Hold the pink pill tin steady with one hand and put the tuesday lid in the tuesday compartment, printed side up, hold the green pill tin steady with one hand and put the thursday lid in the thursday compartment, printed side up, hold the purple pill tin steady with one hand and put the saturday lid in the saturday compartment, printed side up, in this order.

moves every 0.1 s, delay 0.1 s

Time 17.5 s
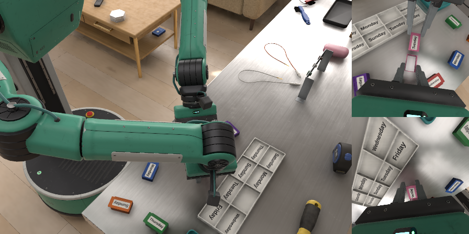C549 R520673345497598520401500486027e429607336 L516678369508581442401500486030e510607491

hold
hold
hold
R503499499498506500500
R507499496496514499500
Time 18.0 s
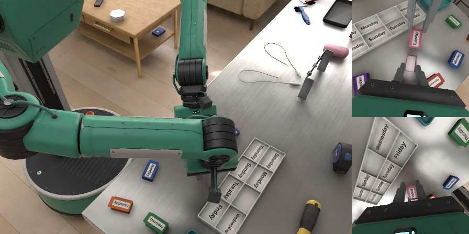C549 R520670345497598520401499486027e429606336 L516678370508581442401500486030e510607491

R512499491493524500500
R515500486490532501500
R518501485489536502500
R517500486490535503500
R513499489492527503500
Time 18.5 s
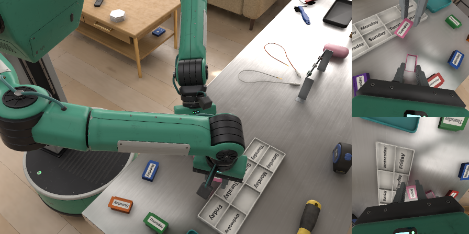C549 R527671339502600507406499533027e434604341 L516678370508581442401500486030e510607491

R508499493494518502500
R503499498497509501500
hold
hold
R498501500500500500500
